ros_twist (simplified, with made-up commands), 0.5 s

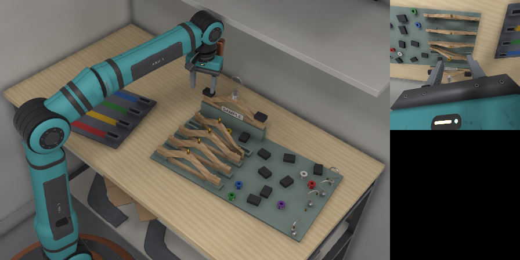R 569 -242 312, 0 0 -100, -15 99 0, 55. Camera -612 -798 1376, 65 32 -69, 46 -89 3

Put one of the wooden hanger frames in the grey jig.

twist: {linear: {x: -0.004, y: 0.001, z: -0.007}, angular: {x: 0.00, y: 0.00, z: 0.00}}
gripper: {position: 0.034}
